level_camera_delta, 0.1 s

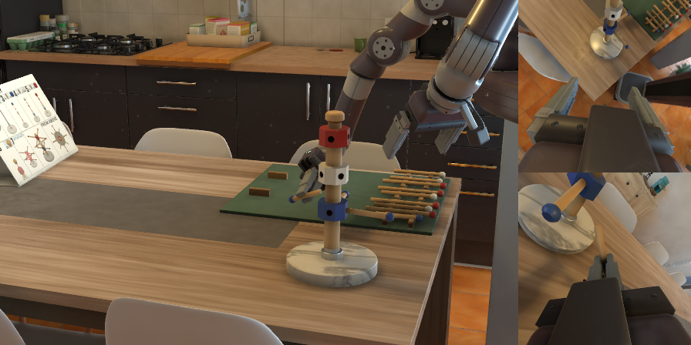R 106 584 1767, -40 41 -81, -65 -75 -6, 11. L 269 346 1311, -22 79 58, 94 0 35, 94. Base. Camera 1445, 0 29 96, 100 1 0

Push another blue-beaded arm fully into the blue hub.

R471492455505475520489 L500500500500500500500 B500500500
